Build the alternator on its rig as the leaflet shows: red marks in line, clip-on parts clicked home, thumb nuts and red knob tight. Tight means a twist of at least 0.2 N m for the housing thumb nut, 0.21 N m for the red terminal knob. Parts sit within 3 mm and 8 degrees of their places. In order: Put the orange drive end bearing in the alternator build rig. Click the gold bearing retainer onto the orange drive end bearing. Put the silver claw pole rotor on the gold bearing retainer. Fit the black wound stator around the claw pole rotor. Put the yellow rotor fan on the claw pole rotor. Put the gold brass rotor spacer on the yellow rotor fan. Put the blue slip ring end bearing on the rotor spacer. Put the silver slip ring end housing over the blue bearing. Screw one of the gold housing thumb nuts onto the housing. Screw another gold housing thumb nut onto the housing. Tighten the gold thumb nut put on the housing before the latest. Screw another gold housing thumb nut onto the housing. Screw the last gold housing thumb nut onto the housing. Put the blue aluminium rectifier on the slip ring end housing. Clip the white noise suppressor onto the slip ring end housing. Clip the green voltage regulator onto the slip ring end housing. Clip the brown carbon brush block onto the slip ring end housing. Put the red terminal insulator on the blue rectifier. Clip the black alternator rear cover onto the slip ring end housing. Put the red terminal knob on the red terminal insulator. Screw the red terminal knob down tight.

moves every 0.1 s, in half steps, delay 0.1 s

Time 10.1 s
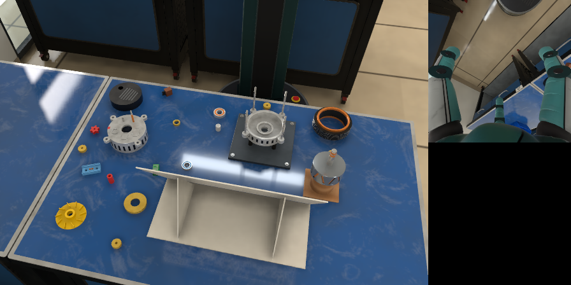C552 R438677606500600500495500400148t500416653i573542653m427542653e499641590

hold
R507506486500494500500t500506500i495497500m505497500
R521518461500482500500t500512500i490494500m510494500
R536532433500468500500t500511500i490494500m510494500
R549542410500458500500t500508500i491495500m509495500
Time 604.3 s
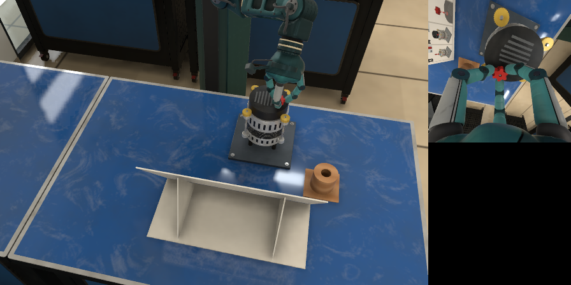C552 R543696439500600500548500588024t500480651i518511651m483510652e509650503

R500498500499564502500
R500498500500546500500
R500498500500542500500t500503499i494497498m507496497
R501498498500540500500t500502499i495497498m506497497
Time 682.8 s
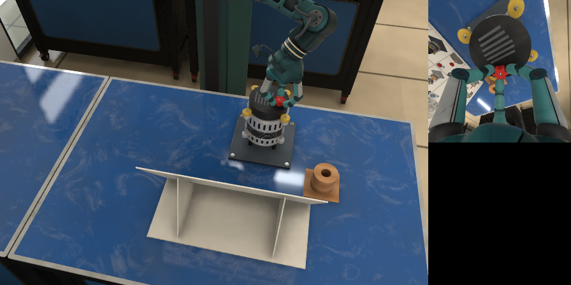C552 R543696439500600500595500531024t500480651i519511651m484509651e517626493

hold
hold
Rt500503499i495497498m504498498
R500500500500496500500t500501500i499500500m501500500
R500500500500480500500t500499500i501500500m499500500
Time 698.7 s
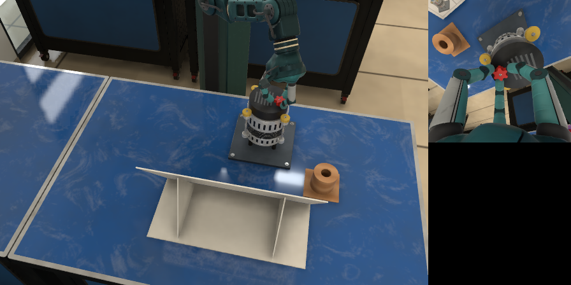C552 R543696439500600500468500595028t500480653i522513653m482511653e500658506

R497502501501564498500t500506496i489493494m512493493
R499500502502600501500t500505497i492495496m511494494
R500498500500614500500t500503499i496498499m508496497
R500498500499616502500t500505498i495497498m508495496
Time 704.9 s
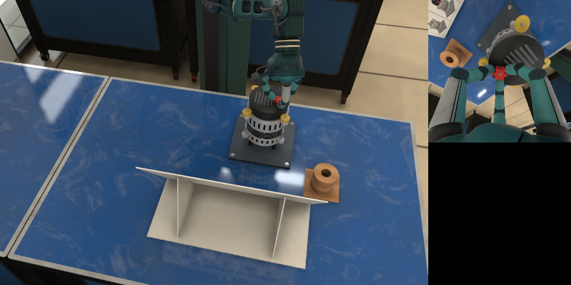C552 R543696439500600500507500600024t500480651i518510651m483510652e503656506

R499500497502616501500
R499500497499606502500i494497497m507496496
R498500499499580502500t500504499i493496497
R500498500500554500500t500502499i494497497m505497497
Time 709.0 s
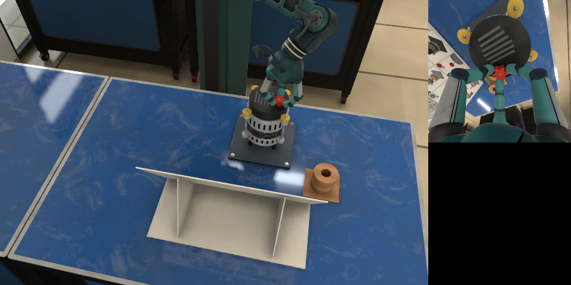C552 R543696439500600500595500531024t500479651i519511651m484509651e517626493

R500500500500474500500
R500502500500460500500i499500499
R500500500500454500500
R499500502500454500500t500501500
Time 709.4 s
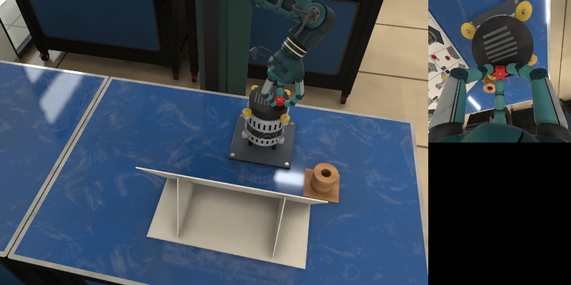C552 R543696439500600500590500544027t500478651i520512652m482510651e516633496

R499500502500442500500
R500500500500416500500i498499500
R499502502500396500500m501499500
R497500501500386500500
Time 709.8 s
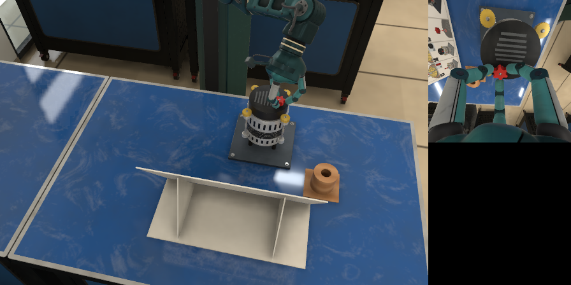C552 R544696439500600500553500585027t500478651i520512652m482510651e511646502

R497500501500386500500
R498500499499386497500t500504499i495497498m506497498
R498500499499406497500t500507497i491495495m510494495
R498500499498450499500i491495496
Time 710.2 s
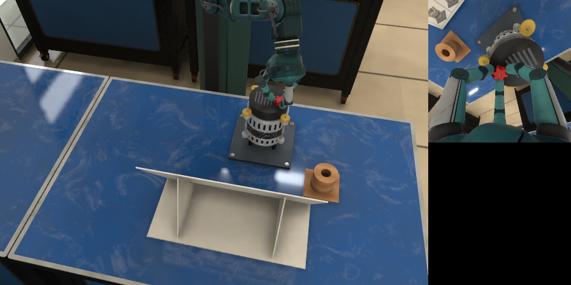C552 R543696439500600500474500597025t500480651i519511651m482510652e502657506

R498500499500506500500t500505498
R498500499502564501500
R500500500502600501500
R500500500500614500500t500503499i494497498m508495497
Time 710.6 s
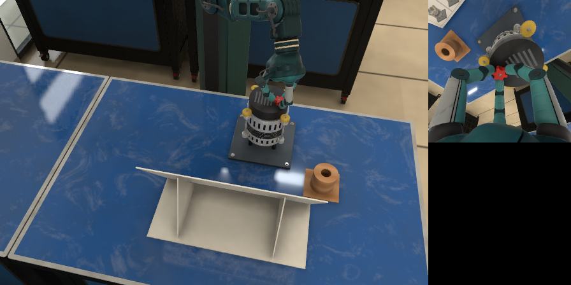C552 R543696439500600500491500600024t500480651i518510651m483510652e501657506

R501500498500616500500t500505498i493496497m509495496
R501500498500614500500t500505498i494497497m507496496
R499498497499600502500i493496497m508495496
R498498499499574502500t500506498i492495496
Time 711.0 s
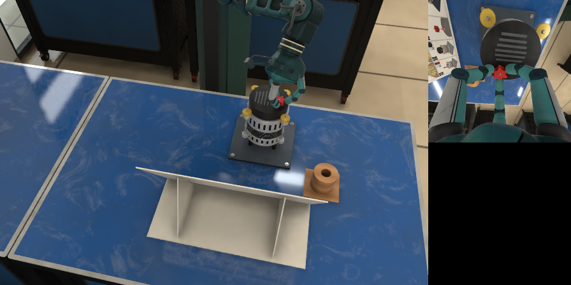C552 R544696439501600500560499580024t500479651i519511651m483510651e510647502

R500498500499552502500t500505498i493496497m507496497
R500498500500542500500t500505498i491495496m508495496
R500498500500540500500
R498500499500540500500
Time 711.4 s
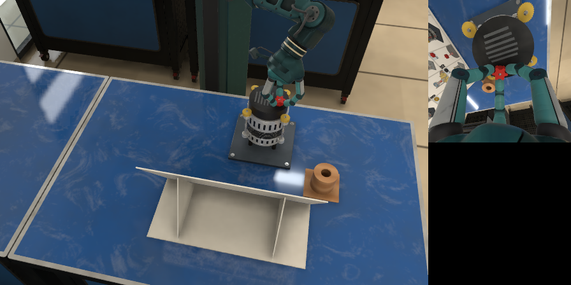C552 R543696439500600500590500544024t500480651i519511651m483510651e515635497

R499500502500528500500
hold
Rm507496497
hold
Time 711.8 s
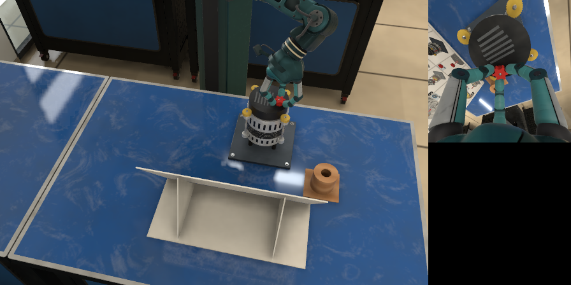C552 R543696439500600499596500529024t500480651i519511651m484509651e518625493

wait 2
Rt500504499i495497498m504498498
R500500500501496498500t500501500i499499500m501500500
R500500500501482498500t500499500i501500500m499500500
R500500500500466500500
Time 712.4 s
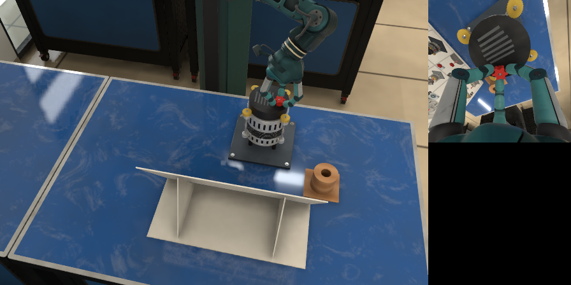C552 R543696439500600500595500532026t500479652i520511652m483510651e517626493

R499500502500456500500
R499500502500454500500
R500500500500450500500
R500500500500426500500
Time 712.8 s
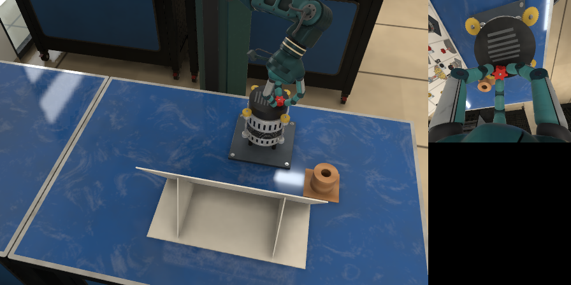C552 R543696439500600500580500559027t500478652i520512652m482510652e514639498

R500500500500402500500
R497500501498390499500
R497500501498386499500t500499500m499500500
R497500501500386500500t500502500i496498499m503498499
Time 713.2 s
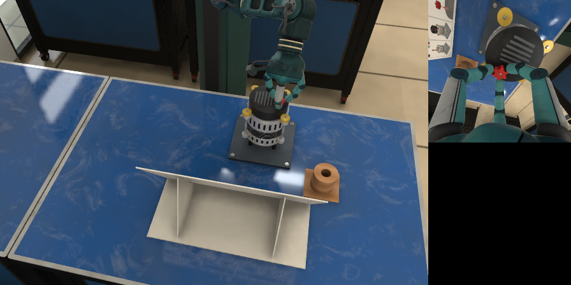C552 R544696439500600501532499595027t500478652i520512652m482510651e507652504

R498500499500394500500t500506498i492495497m508495497
R499500497498432499500t500507497i490494496m510494496
R498500499498482499500
R498500499501542498500
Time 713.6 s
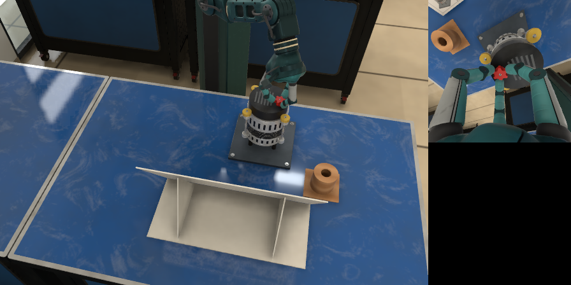C552 R543696439500600500464500593024t500480651i519511651m483510651e500658506

R498500499503590499500
R500500500502610501500t500505498
R501500498499614502500i492496496
R501500498499616502500
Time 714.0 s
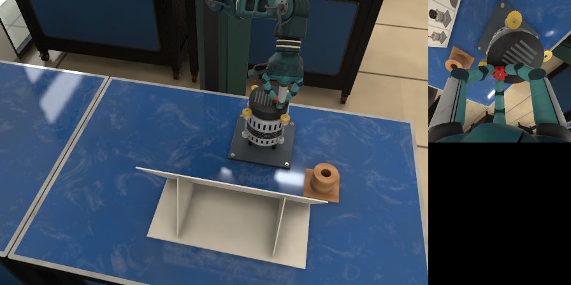C552 R543696439500600501524499597024t500480651i518510651m483510652e505655505

R501500498499610502500
R498500499499586502500
R500498500500558500500
R500498500500544500500
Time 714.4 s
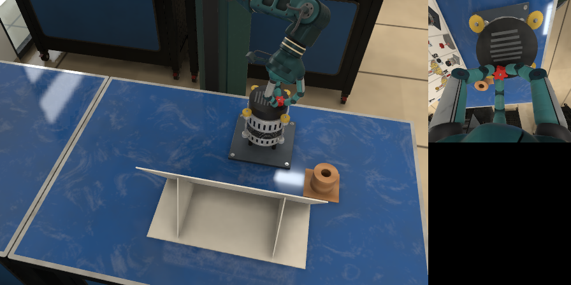C552 R543696439500600500578500563024t500480651i519511651m483510651e513641500

R500500500502542501500
R500500500502542501500
R499500502500534500500t500503499i495497498m505498498
Rt500501500i499499500m499500500
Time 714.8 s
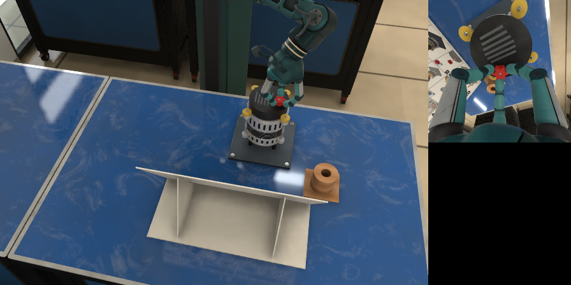C552 R543696439500600500594500533024t500480651i519511651m484509651e517628494

R499498502500496500500t500499500i500500499m498501500
R499500502501474498500i500500499
R499500502501460498500i499500500
R499500502500456500500
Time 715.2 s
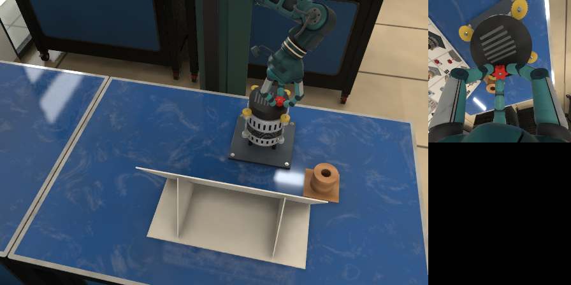C552 R543696439501600500591499540027t500478651i520512651m482510651e516630495

R500500500499454502500
R500500500500442500500m501499500
R500500500500416500500i499499499
R499502502500394500500
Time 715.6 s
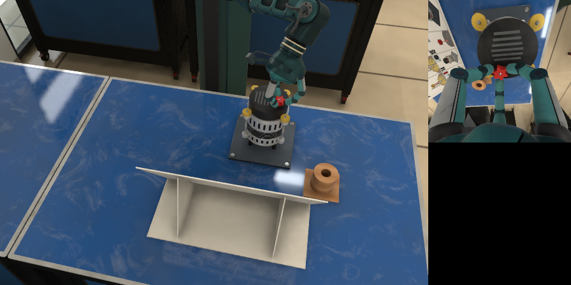C552 R544696439500600500568500573027t500478651i520512652m482510651e512642500

R497502501500386500500t500501500
R497500501500386500500t500500501m501499500
R498500499498386499500t500503499i495497498m506497498
R498500499498408499500t500506497i491495496m510494495
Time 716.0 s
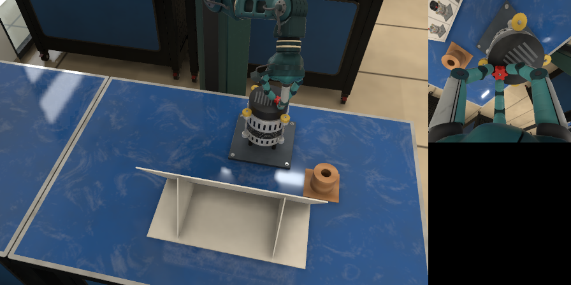C552 R543696439499600500493499600027t500478652i520511651m482510652e504655506

R498500499498452499500t500506497i491495496
R498500499501506498500
R498500499503562499500
R498500499502600501500i492495497
